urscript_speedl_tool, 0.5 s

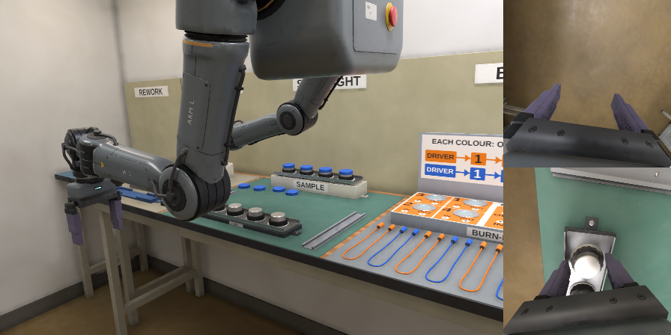R -149 404 1324, 0 100 0, 39 0 92, 64. L -379 318 871, 0 100 0, -58 0 -81, 94. Base. Camera 450, -1 21 98, 100 6 0

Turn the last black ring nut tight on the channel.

speedl(in_tool([-0.002, 0.000, 0.000, 0.00, 0.00, -0.67]), a=5) # right
rq_move(121) # right
speedl(in_tool([0.000, 0.000, 0.000, 0.00, 0.00, 0.00]), a=5) # left
rq_move(0) # left
set_base([0.000, 0.000, 0.000])
